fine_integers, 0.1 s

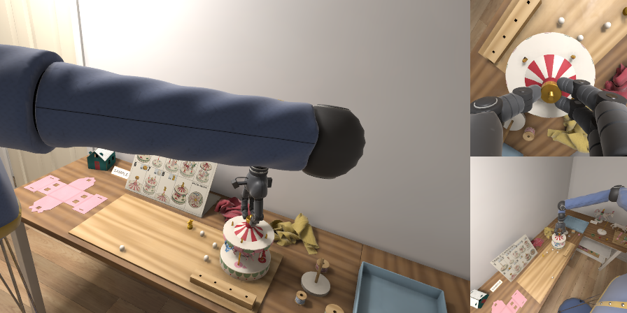R 767 -326 974, 0 0 -100, 59 80 0, 19, tips 0 -21 176, 15 21 178, -15 20 178. Base. Camera 16 -803 1645, 71 54 -45, 64 -76 10
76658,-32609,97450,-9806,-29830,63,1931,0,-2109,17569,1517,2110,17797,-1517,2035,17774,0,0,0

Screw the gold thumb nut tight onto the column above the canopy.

76513,-32632,97454,-15929,-27063,81,447,0,-940,17073,1517,1125,17432,-1517,922,17371,-6,3,-2
